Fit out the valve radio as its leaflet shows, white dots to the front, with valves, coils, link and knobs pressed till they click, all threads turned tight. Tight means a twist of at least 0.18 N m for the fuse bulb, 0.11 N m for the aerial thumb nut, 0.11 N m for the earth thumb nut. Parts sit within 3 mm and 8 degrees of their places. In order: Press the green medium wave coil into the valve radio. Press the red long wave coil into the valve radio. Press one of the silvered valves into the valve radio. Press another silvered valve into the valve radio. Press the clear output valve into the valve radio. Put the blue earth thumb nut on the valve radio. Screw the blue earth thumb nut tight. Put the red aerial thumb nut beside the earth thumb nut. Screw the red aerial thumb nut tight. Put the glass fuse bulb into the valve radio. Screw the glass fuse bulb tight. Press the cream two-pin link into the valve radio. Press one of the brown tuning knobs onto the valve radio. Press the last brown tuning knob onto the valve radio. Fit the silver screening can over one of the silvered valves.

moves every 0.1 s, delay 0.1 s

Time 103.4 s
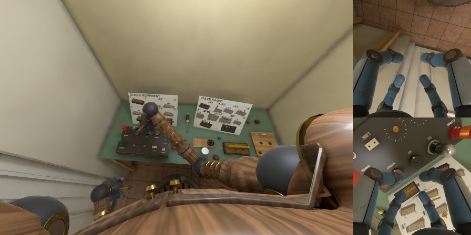C557 R457694355479596520490477597050t500465679i535500679m500535679r466500679e538672281 L398741259482598512578522442059t500540679i539500679m500461679r461500679e459649161

R561505490500520505500
R561506490497520503500
R561507490497521502500
R561507490497522501500
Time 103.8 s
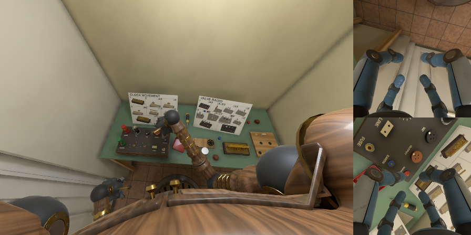C557 R483696351478594526520478595050t500465679i535500679m500535679r466500679e555677262 L398741260482598512578522442059t500540679i539500679m500461679r461500679e458649162

R560507490496522501500
R560507490496522501500
R560508490497522501500
R559509490498522501500
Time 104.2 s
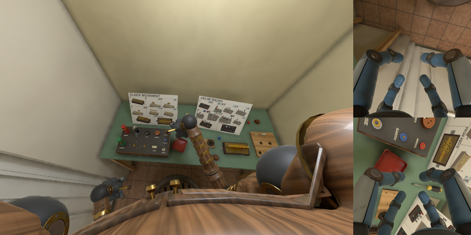C557 R510699348484595528551484584050t500465679i535500679m500535679r466500679e565677247 L398741260482598512578522442059t500540679i539500679m500461679r461500679e458649162

R559508490498522501500
R559507490499522501500
R559506490499522500500
R559506490499522500500e506493475
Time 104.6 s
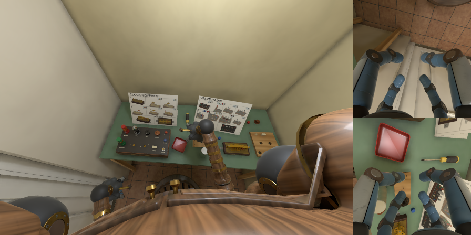C557 R536702344491595530577487563050t500465679i535500679m500535679r466500679e570674232 L398740260482598512578522442059t500540679i539500679m500461679r461500679e458649162

R558505491499521500500e504493478
R558505491499520499500
R559504491498520497500
R559504491498520496500
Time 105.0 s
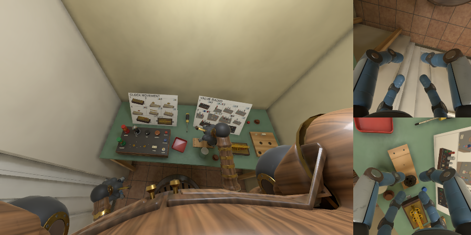C557 R562705340501596529593489536050t500465679i535500679m500535679r466500679e571671222 L398741260482598512578522442059t500540679i539500679m500461679r461500679e458649162

R558504491499519496500
R558505491499517496500
R559505491500516497500
R556506491501514499500e497500498
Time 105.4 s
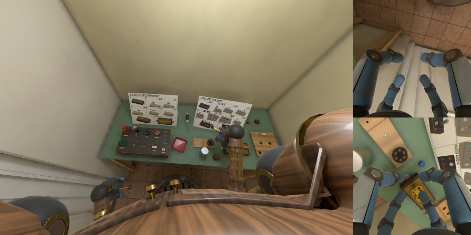C557 R589707336512596525598485509050t500465679i535500679m500535679r466500679e568670220 L398741260482598512578522442059t500540679i539500679m500461679r461500679e458649162

R547507492502511500500
R533507495502507500500
R516503498
R504500499500501499500
